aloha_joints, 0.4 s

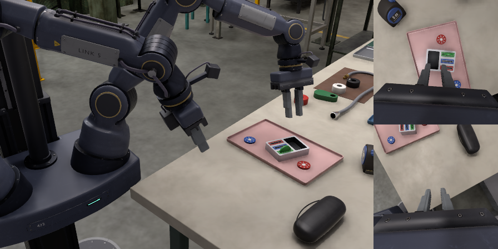R joints -65 46 -20 75 14 55 147, 387 241 187, 10 39 -91, 97 -25 0, 22. L joints 46 18 -17 76 17 65 95, 349 616 121, 33 -10 -94, -27 -96 0, 24. Torso joints 440. Camera 926 -205 638, -69 52 -50, 61 80 0
[0.805, 0.317, -0.301, 1.334, 0.301, 1.140, 1.658, 0.22, -1.134, 0.803, -0.349, 1.313, 0.251, 0.962, 2.574, 0.20, 0.440]

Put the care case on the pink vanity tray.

[0.801, 0.301, -0.303, 1.337, 0.294, 1.157, 1.665, 0.22, -1.134, 0.803, -0.349, 1.312, 0.251, 0.962, 2.574, 0.20, 0.440]
